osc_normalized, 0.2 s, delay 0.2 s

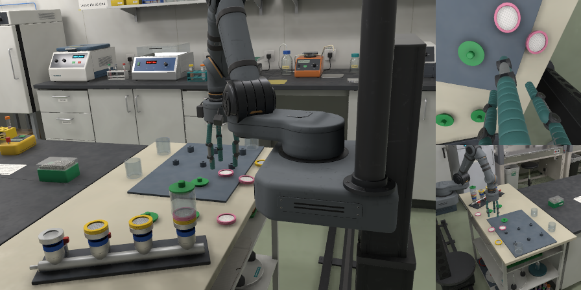R 372 -269 99, 0 0 -100, -52 -85 0, 66. Base. Camera -51 910 564, 33 -89 -31, -94 -33 -6

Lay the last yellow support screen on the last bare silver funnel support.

[-0.082, -0.281, -0.045, 0.006, -0.009, 0.016, -0.04, 0.000, 0.000, 0.000]
